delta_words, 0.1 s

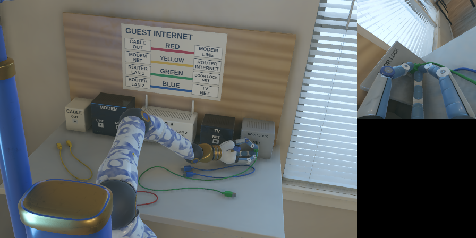R 329 798 1261, 96 9 27, -4 98 -20, 8, tips 0 -15 147, 8 8 145, -5 8 144. Base. Camera 848, 2 47 88, 100 -4 0

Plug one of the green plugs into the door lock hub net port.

R left 2 down 2 away 3 tipleft 1 close 8t500512494i491492494m506491495 B500500500
